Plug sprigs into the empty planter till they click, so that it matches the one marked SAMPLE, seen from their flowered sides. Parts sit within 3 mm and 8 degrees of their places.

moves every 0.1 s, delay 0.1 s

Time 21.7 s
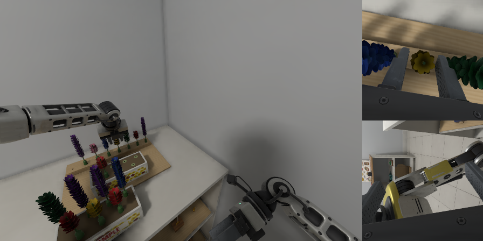C526 R516598284415543470524583550110e602588242 L419587377475589539584500554028e402523292

hold
hold
hold
hold
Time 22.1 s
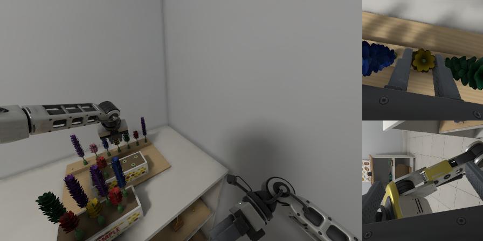C526 R516598284415543470524583550110e602588242 L419587377475589539584500554028e402523292

hold
hold
hold
L500494500
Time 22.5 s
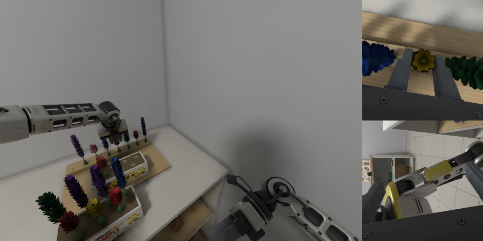C526 R516598284415543470524583550110e602588242 L419587377475589539584500554028e402523292

L500487500
L500478500
L502472498
L508467489
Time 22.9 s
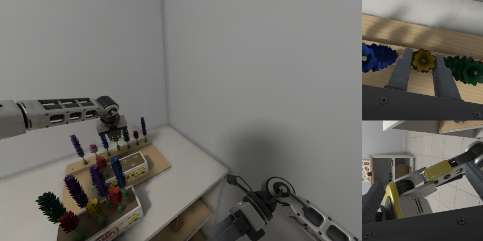C526 R516598284415543470524583550110e602588242 L419578377475589539584500554028e401519291

L516467477
L521479463e487480483
L523492453
L522500448
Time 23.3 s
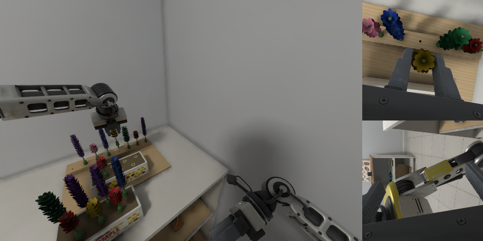C526 R516598284415543470524583550110e602588242 L427568363475588540584500554028e396511285

L521501448
L523502452
L525502459
L519505472
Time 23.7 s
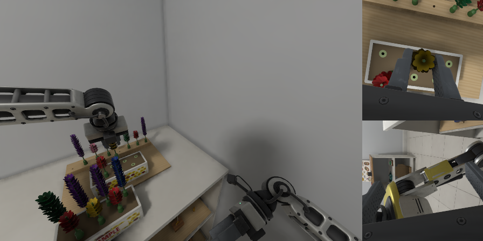C526 R516598284415543470524583550110e602588242 L436569342475588540584500554028e391509280

L512508484e503497502
L505507493
hold
L500501500
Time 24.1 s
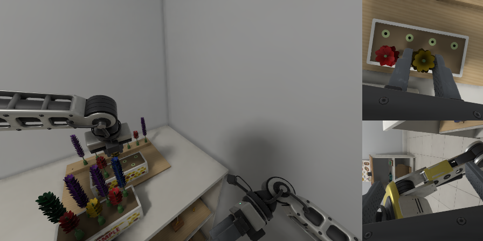C526 R516598284415543470524583550110e602588242 L439571338475589539584500554028e392509280

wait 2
L500501501
L500502501
L500504501
L500505500
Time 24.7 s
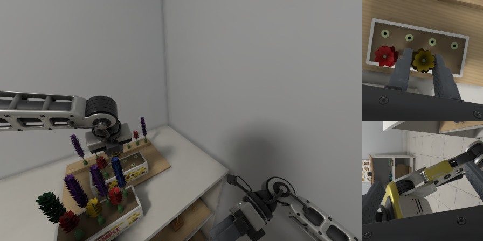C526 R516598284415543470524583550110e602588242 L439572338475589539584500554028e392509281

L500506500
L500506500
L500507500
L500506500
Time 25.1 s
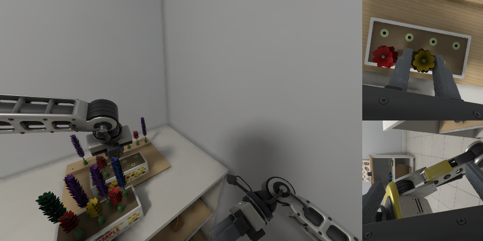C526 R516598284415543470524583550110e602588242 L439574338475589539584501554028e392510281

L500505500
L500505500
L500506500
L500507500
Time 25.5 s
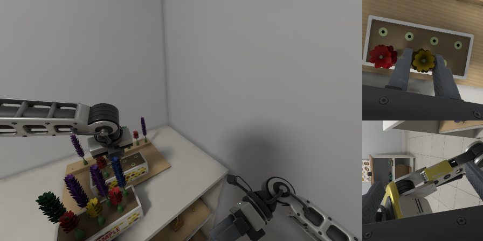C526 R516598284415543470524583550110e602588242 L439576338475589539584500554028e392511282

L500509500
L500511501
L500514501
L500501501
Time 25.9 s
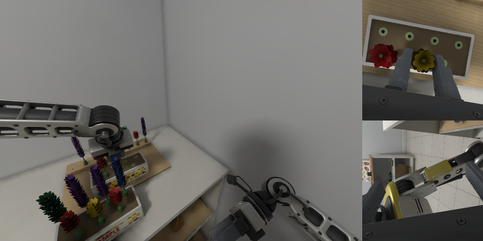C526 R516598285415543470524583550110e602588242 L439577339474588540584501554028e392512283

hold
L499501502500500499500
hold
hold
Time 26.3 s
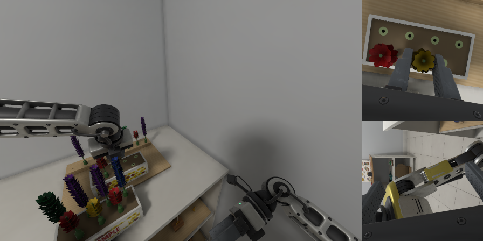C526 R516598284415543470524583550110e602588242 L439577338474588539584501554028e392511282

hold
L500499502500500499500
L500498502
hold
hold
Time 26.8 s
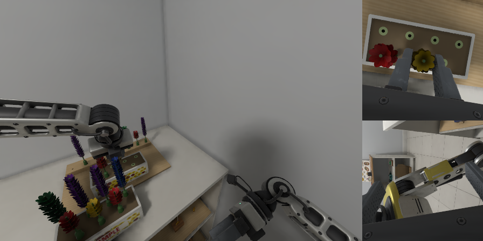C526 R516598284415543470524583550110e602588242 L439577338475589539585501553028e392511282

L500498501
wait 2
L500498501501500499510
L500498501501499499509
hold
L500500500500500500500
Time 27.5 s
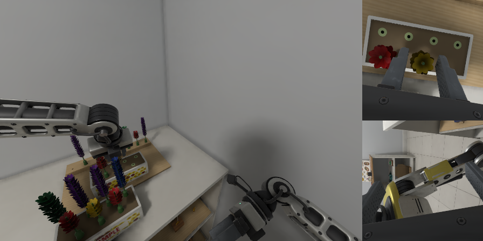C526 R516598284415543470524583550110e602588242 L439576338475589539584500554037e392511281

L496497505
L490492514
L487488528
L489487541500499500500
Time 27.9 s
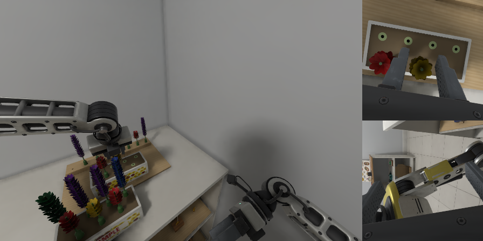C526 R516598284415543470524583550110e602588242 L436574343475589539584500554037e392511281

L498492550
L509499553501498500500e534501528
L516504553502498501500
L518505553502498501500
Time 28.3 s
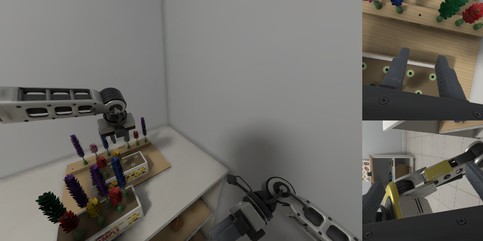C526 R516598284415543470524583550110e602588242 L437572364474589539583500556037e405513292

L516505547502498500500
L514504537
L509503524
L504501511
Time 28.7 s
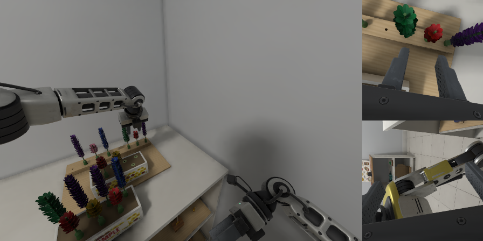C526 R516598284415543470524583550110e602588242 L444573381473588539582499558037e420518300

hold
hold
hold
L495510507500500501500
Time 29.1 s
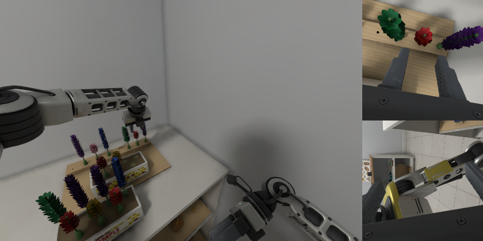C526 R516598284415543470524583550110e602588242 L444574383473588540582499557037e421518300

L491520513
L489526516
L489524515
L491519512
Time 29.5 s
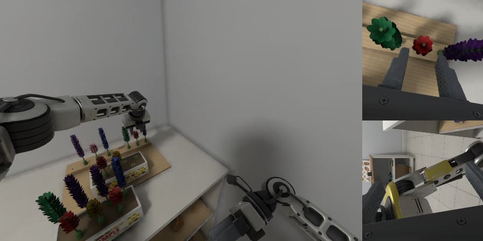C526 R516598284415543470524583550110e602588242 L441582388472588539582500558037e425525302

L494514508
L497507504
L499503501500500501500
L500500501
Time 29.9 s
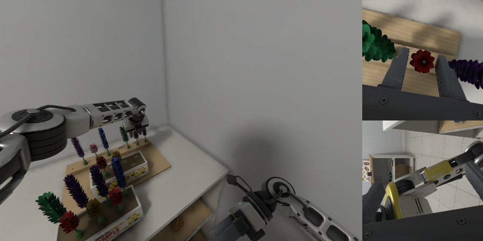C526 R516598284415543470524583550110e602588242 L439587391472588540582500557037e427528303

L500500500500500500463
hold
hold
hold
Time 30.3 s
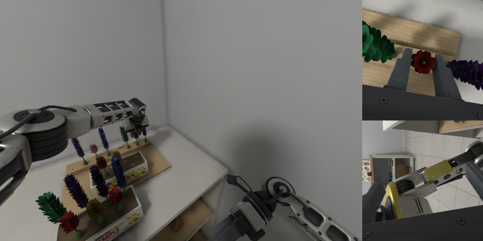C526 R516598284415543470524583550110e602588242 L439587391472588540582500557029e427528303

hold
hold
L500494500
L500488500
L500482500
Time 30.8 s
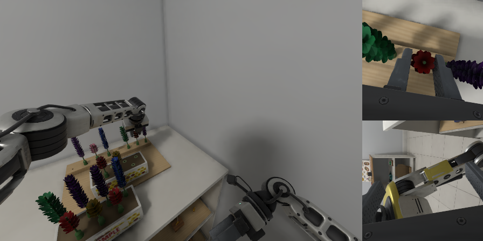C526 R516598284415543470524583550110e602588242 L439583391472588540582500557029e427527303

L501478499
L505468494
L510464486
L517474473
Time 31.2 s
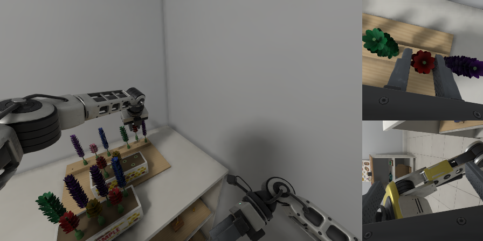C526 R516598284415543470524583550110e602588242 L441572388472587540582500557029e425520301

L520490460
L516499452e472480485
L510500449
L506501448
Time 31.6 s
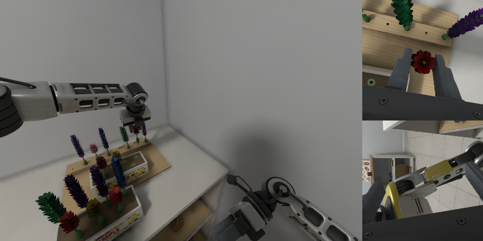C526 R516598284415543470524583550110e602588242 L447569367472587541582500557029e413511295

L506501449
L505501453
L504502459
L503506471
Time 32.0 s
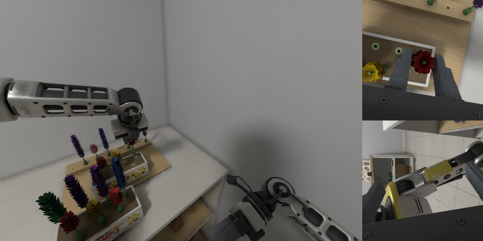C526 R516598284415543470524583550110e602588242 L449570348472587540582500557029e404508289

L502508484
L501507493
hold
hold
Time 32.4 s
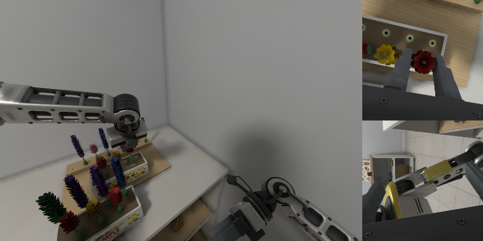C526 R516598284415543470524583550110e602588242 L449572345472587540582500558029e402509289

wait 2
L501501501
L501503501
L500505501
L499506500
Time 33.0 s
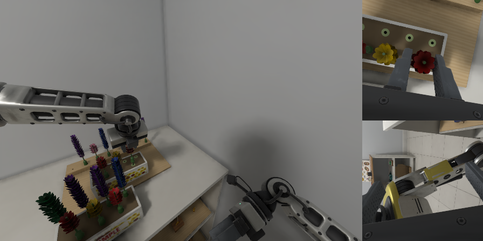C526 R516598284415543470524583550110e602588242 L449573345472587540582500558029e403509289

L500506500
L500506500
L500506500
L500506500e501499500
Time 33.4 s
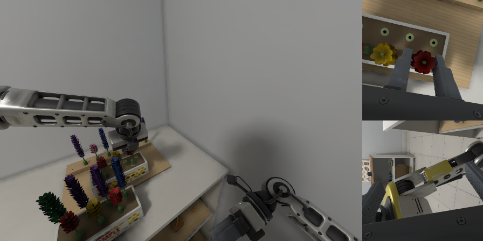C526 R516598284415543470524583550110e602588242 L449576345472588539582500558029e403510290

L500506500
L501505500
L500506500
L500508500
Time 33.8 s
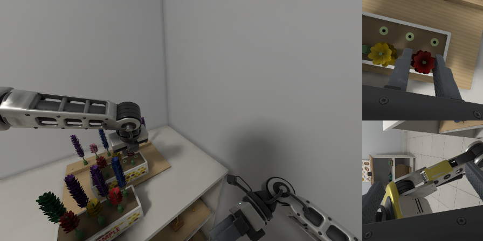C526 R516598284415543470524583550110e602588242 L449577345472587540582500558029e403510290

L500510500
L500513501
L500515501
L500500501500500499500
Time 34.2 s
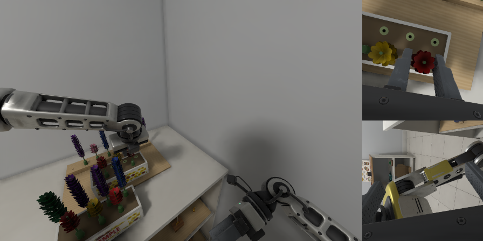C526 R516598285415543470524583550110e602588242 L449577346471587541582500558029e404511291

hold
hold
hold
hold
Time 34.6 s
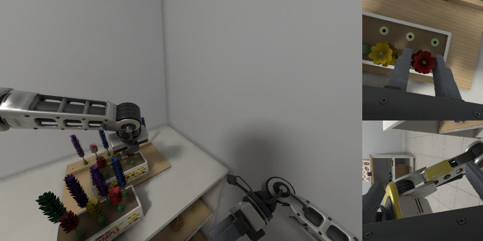C526 R516598284415543470524583550110e602588242 L449577345472587540582500558029e403510290

hold
L501499501
L501498501
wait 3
L501497501499500500511
hold
L500499500
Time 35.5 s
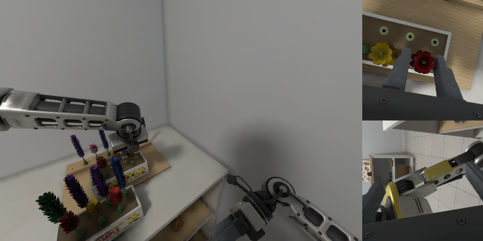C526 R516598284415543470524583550110e602588242 L449576345472587539582501558040e403510290

hold
L498494503
L496483508
L490477520503500501500
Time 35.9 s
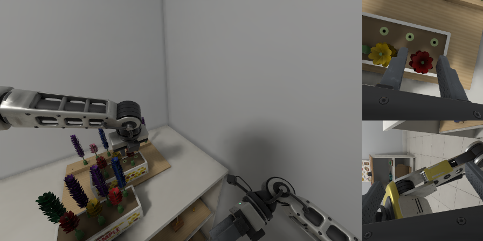C526 R516598284415543470524583550110e602588242 L449574346472587539582501558040e403509289

L482479536507500505500
L476482548511500508500
L475485552514501510500e510499506
L477487547513501510500e511500507
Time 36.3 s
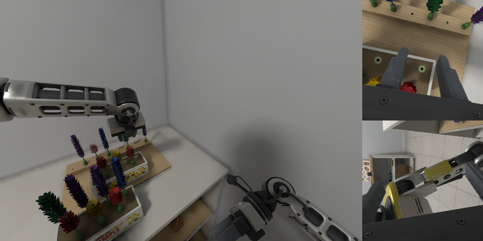C526 R516598284415543470524583550110e602588242 L441566362465580549582500558040e406508291

L482489538510500507500e509502506
L488494525506500504500e506502504
L494498511
hold
